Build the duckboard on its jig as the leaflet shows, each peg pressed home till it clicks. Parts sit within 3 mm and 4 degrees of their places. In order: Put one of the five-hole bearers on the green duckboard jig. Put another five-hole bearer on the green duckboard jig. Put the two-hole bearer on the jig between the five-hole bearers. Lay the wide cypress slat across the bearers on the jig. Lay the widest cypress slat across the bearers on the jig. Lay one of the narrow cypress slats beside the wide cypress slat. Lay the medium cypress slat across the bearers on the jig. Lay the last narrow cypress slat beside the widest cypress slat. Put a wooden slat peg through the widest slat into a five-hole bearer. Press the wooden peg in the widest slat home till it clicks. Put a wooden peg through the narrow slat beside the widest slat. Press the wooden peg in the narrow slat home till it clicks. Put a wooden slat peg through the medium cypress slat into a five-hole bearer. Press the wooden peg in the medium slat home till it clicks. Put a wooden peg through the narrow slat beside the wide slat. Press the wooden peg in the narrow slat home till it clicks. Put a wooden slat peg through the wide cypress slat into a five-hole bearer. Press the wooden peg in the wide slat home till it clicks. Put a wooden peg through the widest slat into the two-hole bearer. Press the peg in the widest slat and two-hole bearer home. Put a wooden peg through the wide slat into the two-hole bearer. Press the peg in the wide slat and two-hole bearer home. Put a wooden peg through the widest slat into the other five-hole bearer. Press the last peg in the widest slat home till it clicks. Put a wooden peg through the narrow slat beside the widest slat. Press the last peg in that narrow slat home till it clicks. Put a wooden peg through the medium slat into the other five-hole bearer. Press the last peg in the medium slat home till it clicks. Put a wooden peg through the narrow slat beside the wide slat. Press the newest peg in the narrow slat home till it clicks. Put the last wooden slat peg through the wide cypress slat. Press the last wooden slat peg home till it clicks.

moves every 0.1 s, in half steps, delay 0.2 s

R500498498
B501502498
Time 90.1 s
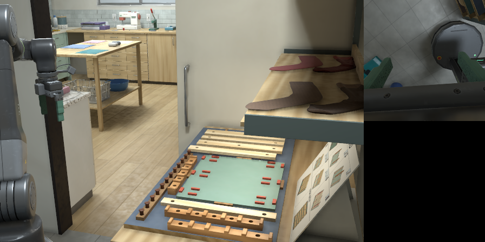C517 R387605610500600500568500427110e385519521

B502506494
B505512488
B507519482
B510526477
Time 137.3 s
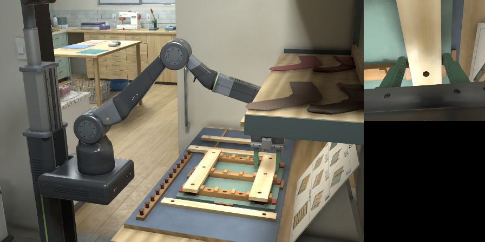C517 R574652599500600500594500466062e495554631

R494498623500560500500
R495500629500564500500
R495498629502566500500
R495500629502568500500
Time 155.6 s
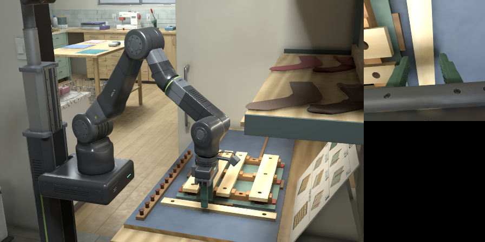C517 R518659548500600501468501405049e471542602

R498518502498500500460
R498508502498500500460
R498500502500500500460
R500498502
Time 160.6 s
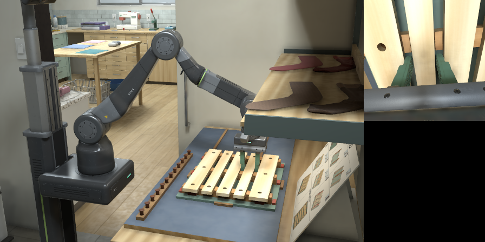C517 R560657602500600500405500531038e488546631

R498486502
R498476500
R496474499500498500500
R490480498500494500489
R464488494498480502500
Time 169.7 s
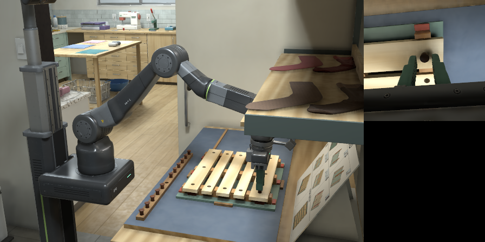C517 R560650556500600500469500405025e491557607

R500500502
hold
hold
hold
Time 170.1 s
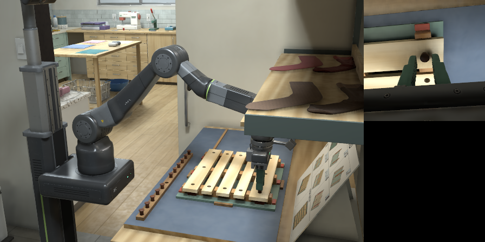C517 R561650556500600500469500405016e491557607

hold
R498504502
R498514502
R498520502
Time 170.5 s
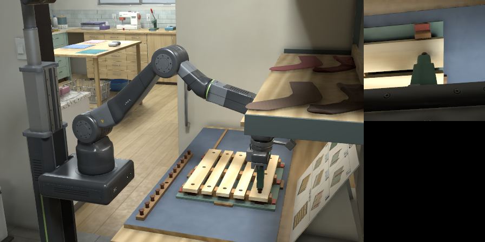C517 R560650556500600500469500405000e491557607

R498524502
R498534500
R498540500
R498532500
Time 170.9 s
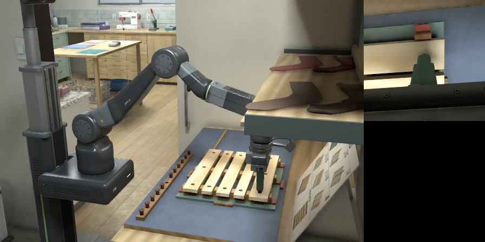C517 R560653556500600500469500405000e492558607

hold
hold
R498516502
R498502502
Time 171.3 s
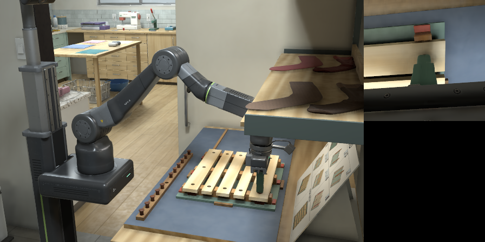C517 R560653556501600500469500405000e492559607

R498492500
R492482499500500500527
R470482495498500498500
R445490491497500495500
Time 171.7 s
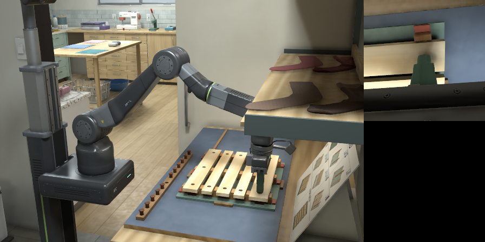C517 R560652556500600500469500405000e491558607

R419496485497500493500
R402498482497500491500
R394498479497500491500
R392498478497500491500
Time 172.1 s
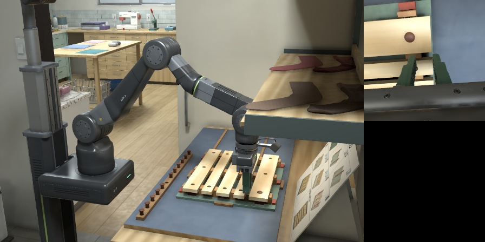C517 R544651553505600498469500405027e480547607

R394498479497500493500
R394498481497500493500
R394500481497500491500
R394498481497500491500
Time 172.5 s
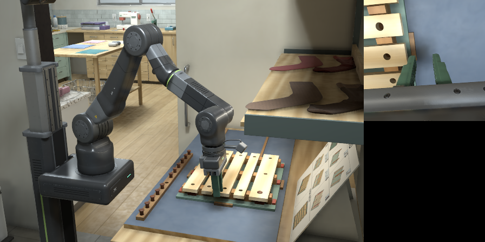C517 R521651548511599496469500405027e466537606

R394498481497500493500
R394498479497500493500
R394498479497500493500
R392500480497500493500
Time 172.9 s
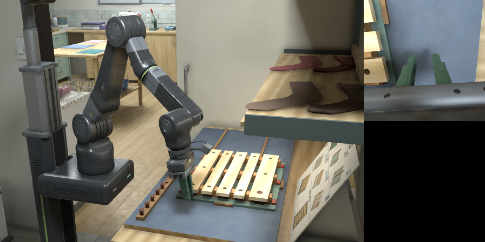C517 R499651543517598494469500405027e453531605

R394504481497500491500
R400510482499502492500
R421514485499502496500
R447514491498500498500
